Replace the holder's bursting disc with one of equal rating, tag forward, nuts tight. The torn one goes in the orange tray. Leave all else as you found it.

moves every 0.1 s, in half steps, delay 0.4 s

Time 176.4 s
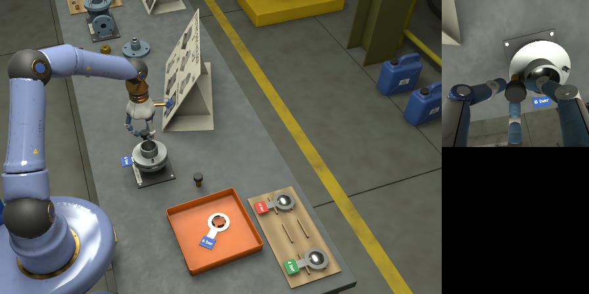C546 R434769523499600500462500408034t500476646i522513647m477512647e386667471

R500500500500412500500
R500498500500390500500
R500498500501386501500
R500498500501388501500
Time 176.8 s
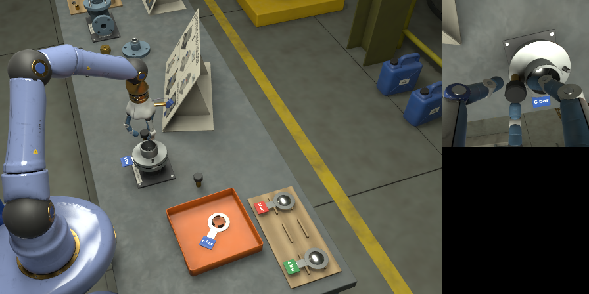C546 R434769523499600500463500407040t500472646i524514647m475514646e386667471

R501498499500388500500
R500500500500388500500
R500500500501386501500
R500498500501388501500
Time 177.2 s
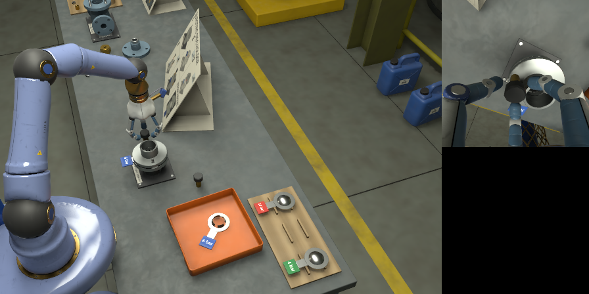C546 R434769523500600500536500407041t500471646i524514647m475514646e391664468

R500498500500388500500
R500500500500388500500
R500500500499386501500
R500498497499388501500
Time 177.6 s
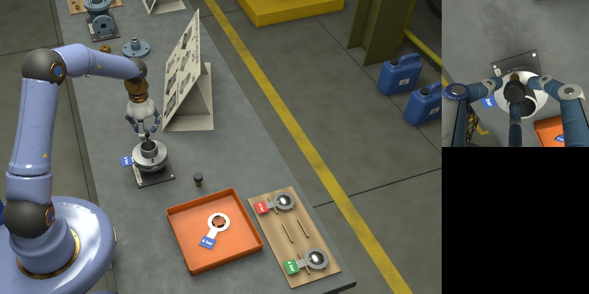C546 R434769524500600500593500464041t500471646i524514647m475514646e398662465

R500498500500388500500
R500500500501388501500e522500491
R500500500500388503500
R500500500499388501500
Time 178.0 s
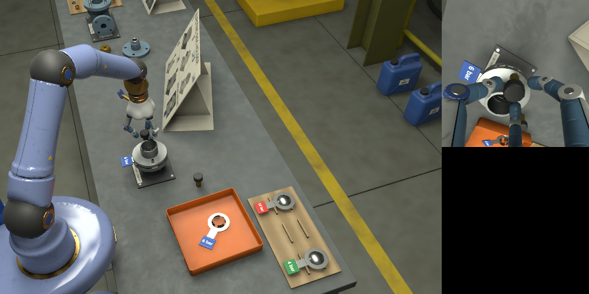C546 R434769524500600500589500545041t500471646i524514647m475514646e404661463

R500500500500388500500
R500500500500388500500
R499498499499386501500
R500498500499386501500
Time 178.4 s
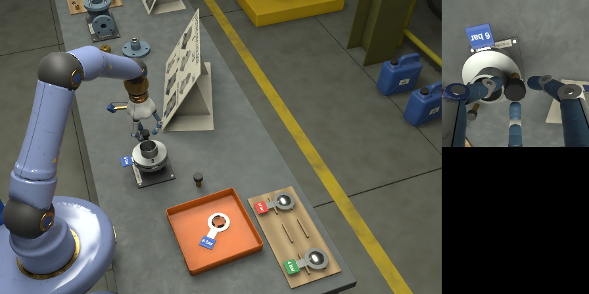C546 R434769524500600501527500596041t500471646i524514647m475514646e409661460

R500500500500388500500
R500500500501388501500
R500500500500388503500
R500500500500388500500
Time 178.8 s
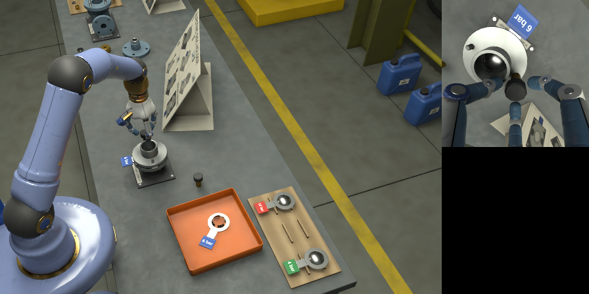C546 R434769524500600500446500584041t500471646i524514647m475514646e415661458

R500498500500386500500
R499498499500388500500
R500500500499388501500
R500500500499388501500
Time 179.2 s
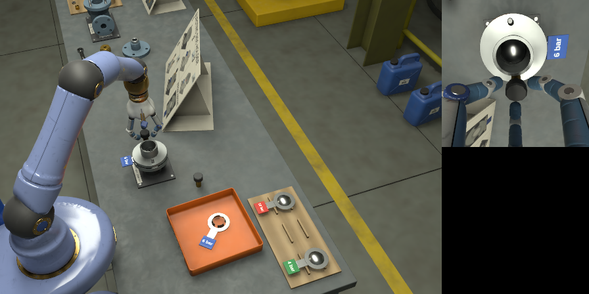C546 R434769524499600500401499517041t500471646i524514647m475514646e421663455

R500500500501394501500
R499500499501434501500
R499500499500476500500
hold
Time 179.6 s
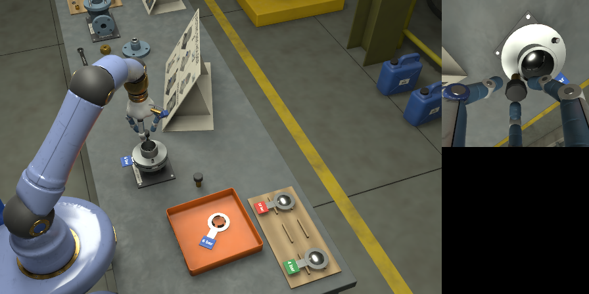C546 R434768524500600500429500430041t500471646i524514647m475514646e429666453

hold
Rt500502500i498499500m502499500
Rt500504500i496498500m504498500
Rt500504500i496498500
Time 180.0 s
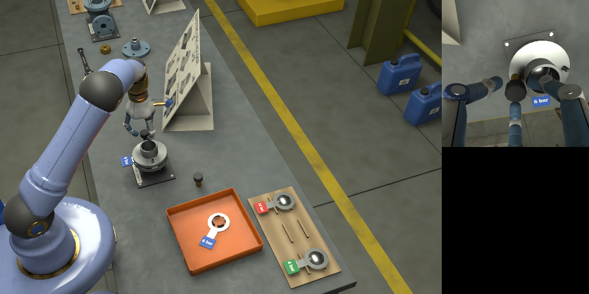C546 R434768524500600500462500407041t500471646i524514647m475514646e432667452

Rt500504500i496497500m504498500
Rt500504500i496497500m504498500
Rt500504500i496497500m504498500
Rt500504500i500500499m499500500
Rt500502499i495497498m504497498
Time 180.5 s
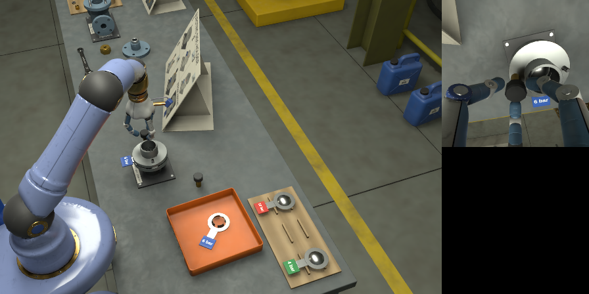C546 R434768524500600500462500408034t500475646i521513647m478513646e432667452

Rt500508496i486493493m513492493
Rt500514493i479488489m521488489
R500498500500508500500t500516492i478487487m522488487
R500498500500546500500m522489488e481492506
R500498500500588500500t500515493i478489488
R500498500501608499500
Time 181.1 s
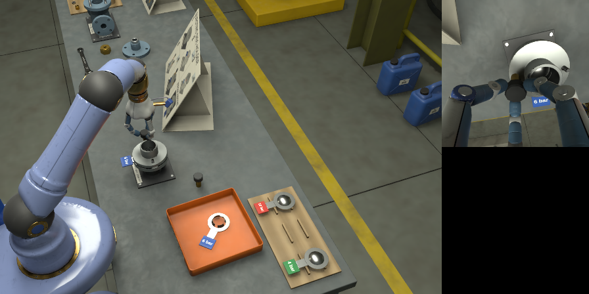C546 R434768524500600500462500408027t500479646i518510646m481511646e432667452

R501498501501614499500m520488489
R500498500500614500500
R500498500500614500500
R501498501500612497500
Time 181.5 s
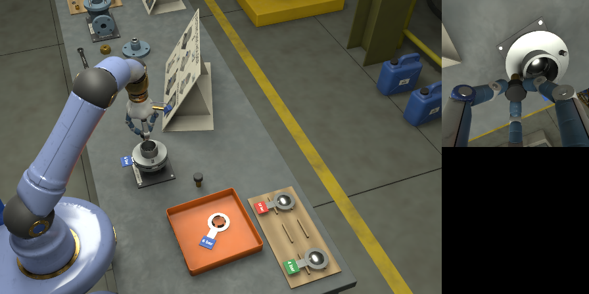C546 R434769524499600500426500432026t500480645i519509646m482511646e428665453

R501498501500612497500
R501498501500614500500
R501498501500614500500
R501498501501612499500i476491488
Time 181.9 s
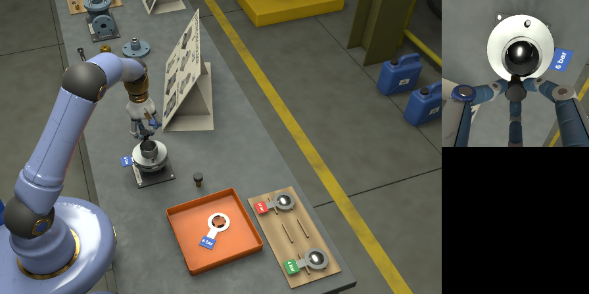C546 R434769523499600500400499510026t500480645i519509646m482511646e422663455

R501498501500612497500
R501498501500612500500
R501500501500614500500
R501500501500614497500e465498516
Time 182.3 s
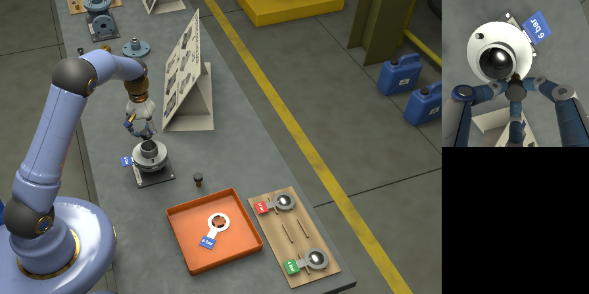C546 R434769523499600500441499581026t500480646i519509646m482511646e417662457

R501498501500612497500
R501500501500612500500
R503500500500614500500
R503500500499614499500
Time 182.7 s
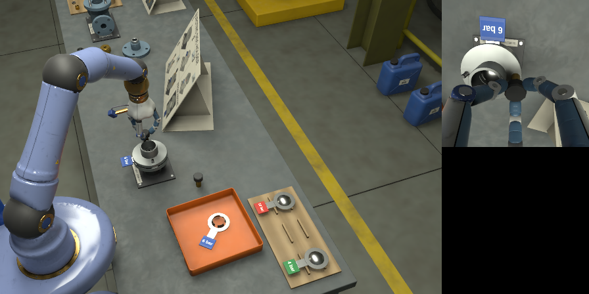C546 R434769523499600500520500598026t500479646i519509646m482510646e411661459

R503500500499612499500
R503500500499612499500
R503500500501614499500
R503500500501614499500
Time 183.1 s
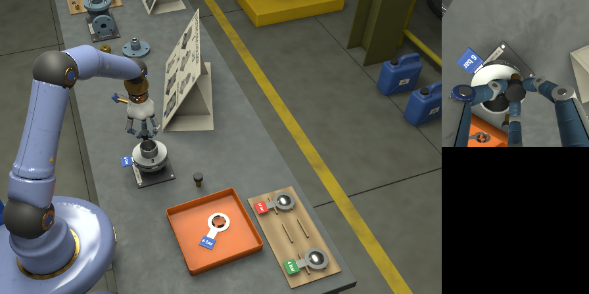C546 R434769523499600500586501551026t500479646i518509646m481510646e405661462

R503500500499612499500
R503500500497612500500e465512518
R501500499500614500500
R501500499500612500500
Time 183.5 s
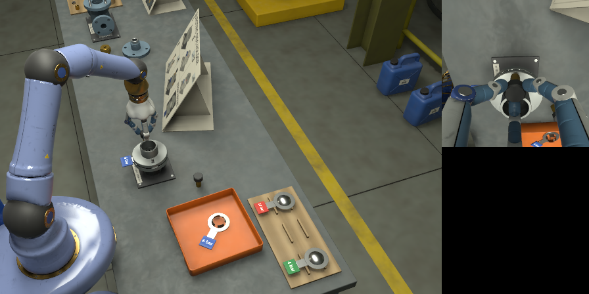C546 R434769523499600501595501470026t500479646i518509646m481510646e399662464

R501500499499612499500
R500500500499614499500
R500500500499606499500t500516492i479490488m522490488
R501500501500566500500
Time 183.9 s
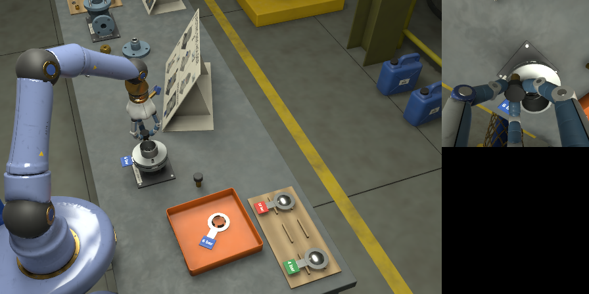C546 R434769523499600501541501409026t500480646i517510646m481510646e393663468

R501500501500524500500
R501500499
hold
Rt500511495i483492492m517491492
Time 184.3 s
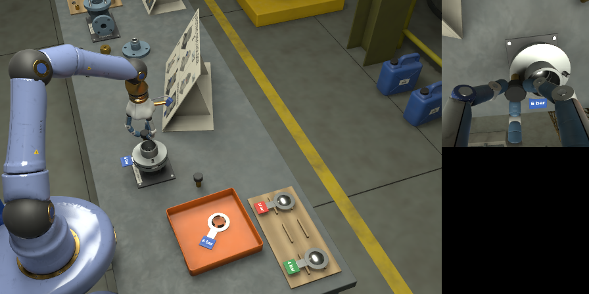C546 R434769523500600500466500406026t500480646i518510646m481510646e387666471

Rt500504499i494497498m506497498
Rt500499500i501500500m500501500
Ri501501500m499501500
Rt500499500i501501500m499501500
Rt500498500i502501500m499501500
R500500500t500494500i506503500m496503500
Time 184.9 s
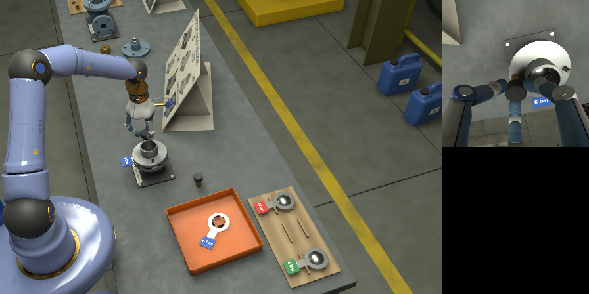C546 R434769523500600500462500408029t500479646i519511647m479512647e386667471

Rt500493500m495503499
hold
Rm498501500
Ri501501500
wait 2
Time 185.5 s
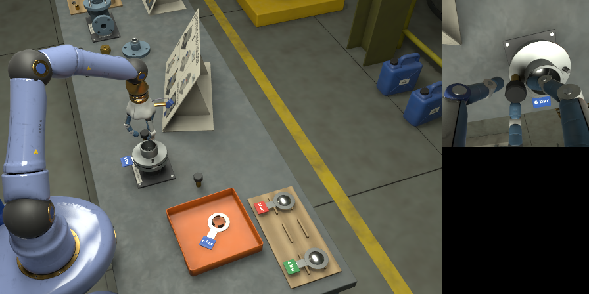C546 R434769523500600500462500408042t500471646i525514647m474515646e386667471

R500494500500486500500t500499501
R500486500500468500500
R500476500500442500500
R501468499500418500500
R507466493500402500500
R516470488500392500500
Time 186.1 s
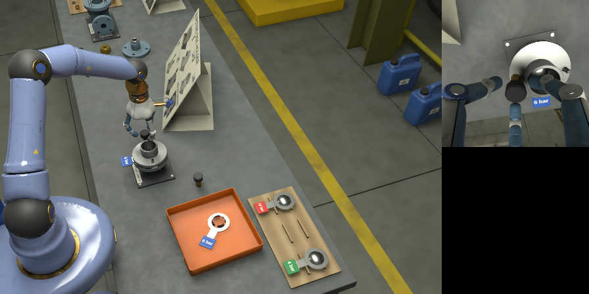C546 R434769523500600500465500406044t500470646i526515647m474515647e386666471

R531482480500388500500
R544494473499388501500
R551504467500386503500
R554510464501386501500e546496482
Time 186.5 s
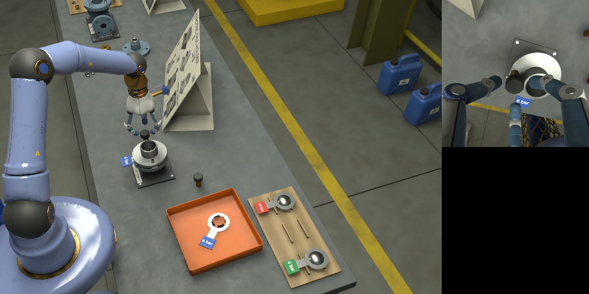C546 R435763523500600500520500402045t500470647i526515647m473515647e390662466

R554516464501388501500
R554524467500388500500
R554528467500386500500
R554530467500386500500
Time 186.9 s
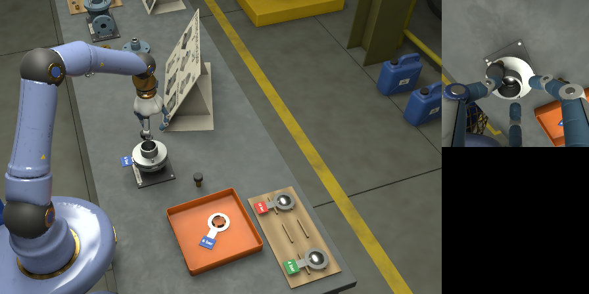C546 R443761518500600500586500449045t500470647i526515647m473515647e400659461

R549532468500388500500
R548536469500388500500
R548536469500386500500
R546536471501386501500
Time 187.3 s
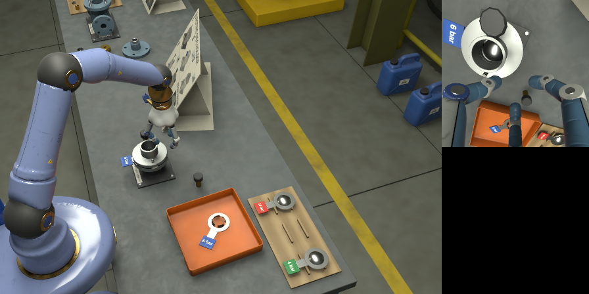C546 R455766511500600500595500530045t500470647i526515647m473515647e410659458

R542536472501388501500
R541534473500390500500
R538530476500394500500
R533526480500406500500
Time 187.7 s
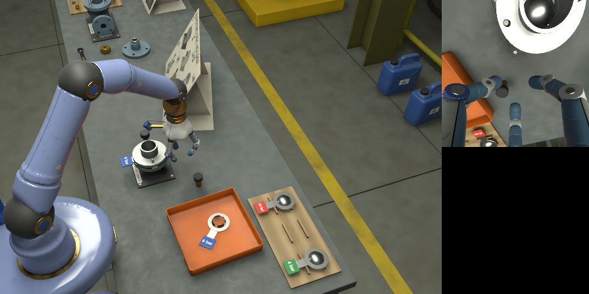C546 R465773504500600500541500591045t500470647i526515647m474515647e422662454

R525520485500430500500
R516514491500456500500
R507506496501480499500
R501502499501494499500
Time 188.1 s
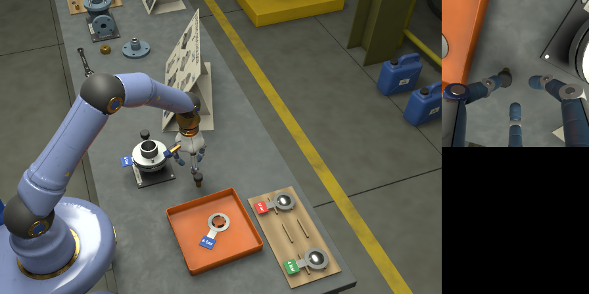C546 R474781499499600500462500593045t500470647i526515647m473515647e434667449

hold
hold
R500504500t500498500i502501500m499501500
R500510500
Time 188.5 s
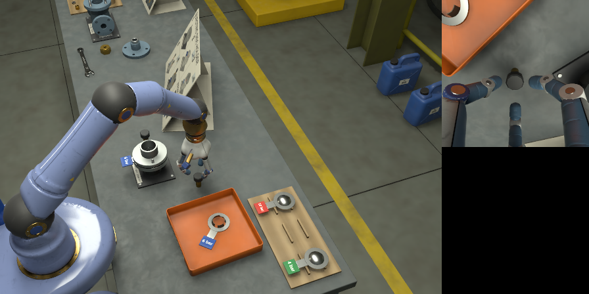C546 R478784496500600500431499573045t500470647i526515647m474515647e439670446

R500522500499500501500
R500530500
R500530500
R500526500
